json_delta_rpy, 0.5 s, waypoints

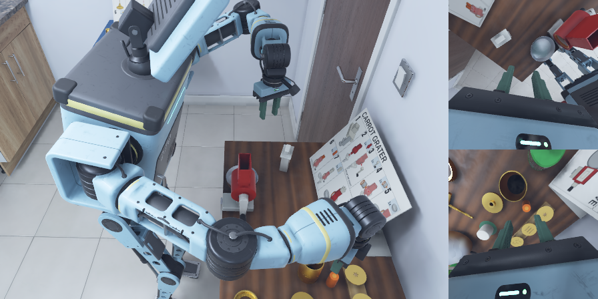R 613 -226 970, 0 0 -100, 49 87 0, 45. L 376 195 1102, -1 -3 -100, -78 -62 2, 38. Base. Camera 385 -692 1798, -13 70 -70, 98 18 0

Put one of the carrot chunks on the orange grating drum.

{"right": {"position": {"x": 0.2, "y": -0.6, "z": -4.7}, "rotation": {"roll": -0.1, "pitch": -0.6, "yaw": 0.2}}, "left": {"position": {"x": 2.6, "y": 5.0, "z": 32.5}, "rotation": {"roll": 0.7, "pitch": -0.7, "yaw": 0.1}, "grip": 0.36}, "base": {"forward": 0.1, "left": 0.0, "turn_left": 0.0}}
